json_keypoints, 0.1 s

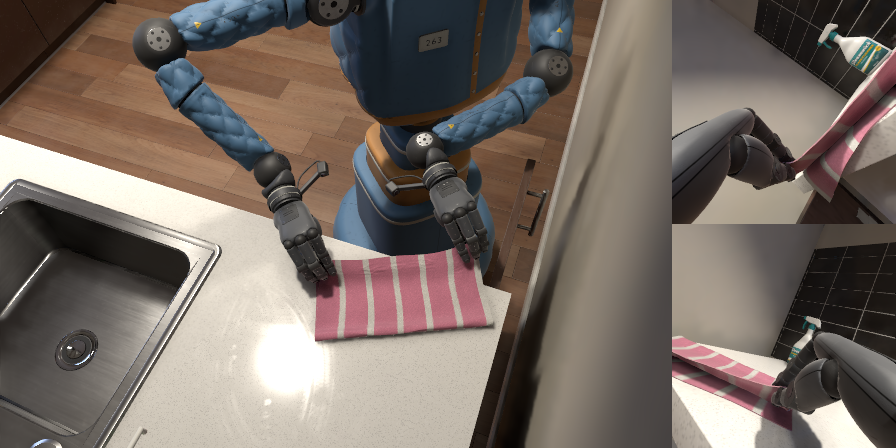R 493 -443 943, 71 15 -69, 70 -22 68, 0, tips 16 37 125, 24 50 125, 6 49 124, -13 48 121. L 567 -202 942, 78 8 -62, -62 21 -76, 0, tips 16 -39 125, 24 -51 125, 6 -50 126, -13 -47 121. Camera 990 -549 1817, -55 15 -82, 38 92 -8
{"right": {"points": [407.5, -460.9, 1025.7, 485.7, -440.4, 936.5, 499.8, -444.8, 950.0], "thumb": [16.2, 37.4, 125.1], "index": [23.8, 50.4, 124.9], "middle": [5.6, 49.3, 124.4], "ring": [-12.6, 47.8, 121.2]}, "left": {"points": [472.8, -210.7, 1016.4, 560.6, -199.5, 934.8, 573.0, -203.7, 949.9], "thumb": [15.8, -39.2, 124.7], "index": [23.8, -50.8, 125.0], "middle": [5.6, -50.3, 126.1], "ring": [-12.6, -47.3, 121.4]}}

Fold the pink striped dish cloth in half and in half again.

{"right": {"points": [406.5, -460.2, 1023.3, 485.5, -439.8, 934.7, 499.4, -444.2, 948.4], "thumb": [18.1, 54.3, 119.9], "index": [22.8, 41.9, 121.9], "middle": [5.6, 46.4, 123.2], "ring": [-12.7, 48.2, 120.9]}, "left": {"points": [472.3, -210.3, 1014.9, 560.0, -199.0, 933.1, 572.6, -203.2, 948.5], "thumb": [17.8, -55.1, 119.4], "index": [22.8, -41.9, 121.6], "middle": [5.6, -44.3, 122.4], "ring": [-12.6, -47.7, 121.3]}}
